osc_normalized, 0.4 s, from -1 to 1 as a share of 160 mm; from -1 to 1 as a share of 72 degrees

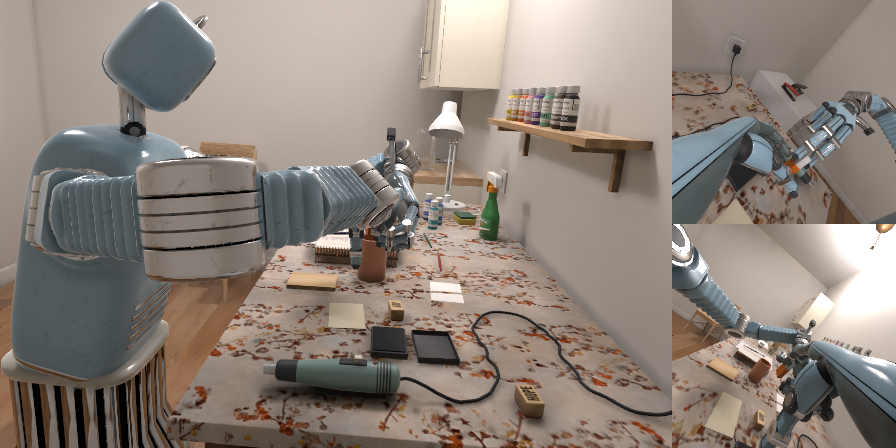R 461 87 222, -2 35 -94, 10 93 35, 108, tips 16 23 126, 26 165 124, 6 182 124, -9 58 62, -18 51 68. L 479 184 224, -82 -50 -28, -57 73 38, 46, tips 16 -58 128, 25 -121 127, 7 -120 127, -11 -121 122, -27 -124 106. Camera 474 -767 460, -7 97 -25, 100 8 4

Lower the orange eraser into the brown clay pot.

[-0.001, -0.003, 0.003, 0.000, 0.000, 0.000, -1.00, 0.000, 0.000, 0.000, -0.011, 0.000, -0.008, 0.000, 0.000, 0.000, 0.000, 0.000, 0.000, -0.002, 0.008, -0.005, 0.012, 0.006, 0.003, 0.000, 0.000, 0.000, 0.13, 0.000, 0.000, 0.000, 0.000, 0.000, 0.000, 0.000, 0.000, 0.000, 0.000, 0.000, 0.000, 0.000, 0.000, 0.000]
